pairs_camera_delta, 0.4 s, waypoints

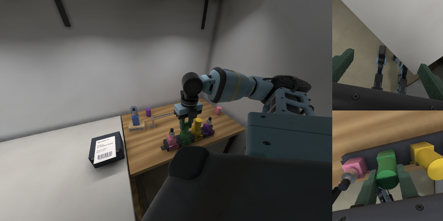R 92 74 522, 0 82 57, 92 -22 32, 32. L -330 176 78, 0 82 57, 54 -48 69, 110. Head -57 34. Camera 461, 0 -83 -56

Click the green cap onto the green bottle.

R: position x=+0 y=+0 z=+0 rotation rx=-0.1 ry=-0.1 rz=+0.0 grip=+14 | L: position x=+0 y=-1 z=+1 rotation rx=+0.0 ry=-0.1 rz=+0.0 | head pan=+0.1 tilt=+0.0
